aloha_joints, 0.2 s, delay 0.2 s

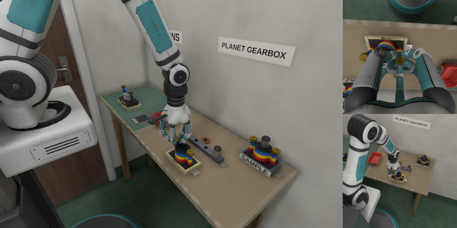R joints 15 23 131 0 26 -54, 430 -99 82, 0 0 -100, 78 63 0, 21, tips 0 -18 145, 18 -6 145, 11 15 146, -11 15 145, -17 -6 145. Torso joints 706. Base. Camera 106 -549 511, 49 72 -50, 82 -57 -2
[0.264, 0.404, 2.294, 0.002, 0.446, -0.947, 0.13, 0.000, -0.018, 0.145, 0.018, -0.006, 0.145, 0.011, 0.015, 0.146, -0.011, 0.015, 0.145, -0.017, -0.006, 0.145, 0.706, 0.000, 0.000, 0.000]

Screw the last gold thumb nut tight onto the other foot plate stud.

[0.264, 0.405, 2.291, 0.007, 0.450, -0.082, 0.04, 0.000, -0.010, 0.142, 0.007, -0.001, 0.139, 0.002, 0.005, 0.139, -0.004, 0.004, 0.139, -0.006, -0.002, 0.139, 0.706, 0.000, 0.000, 0.000]
